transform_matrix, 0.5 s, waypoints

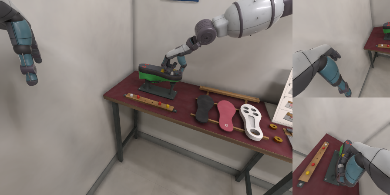R 625 -304 160, -1 -2 -100, 89 46 -2, 7, tips 24 38 133, 26 78 136, 9 54 92. L 537 269 336, 0 0 -100, -100 0 0, 119, tips 21 13 152, 30 -130 154, 6 -130 154. Base. Camera 86 195 497, 69 -43 -58, -50 -86 4
right matrix: -0.462 0.887 -0.011 0.625 0.887 0.461 -0.018 -0.304 -0.011 -0.018 -1.000 0.160; gripper: 0.007; thumb: 0.024 0.038 0.133; index: 0.026 0.078 0.136; middle: 0.009 0.054 0.092
left matrix: 0.000 -1.000 0.000 0.537 -1.000 0.000 0.000 0.269 0.000 0.000 -1.000 0.336; gripper: 0.119; thumb: 0.021 0.013 0.152; index: 0.030 -0.130 0.154; middle: 0.006 -0.130 0.154
base: 0.000 0.000 0.000

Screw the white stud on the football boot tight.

right matrix: -0.872 0.489 -0.012 0.628 0.489 0.872 -0.006 -0.301 0.007 -0.011 -1.000 0.160; index: 0.026 0.077 0.136; middle: 0.009 0.054 0.093
left matrix: 0.000 -1.000 0.000 0.537 -1.000 0.000 0.000 0.270 0.000 0.000 -1.000 0.336
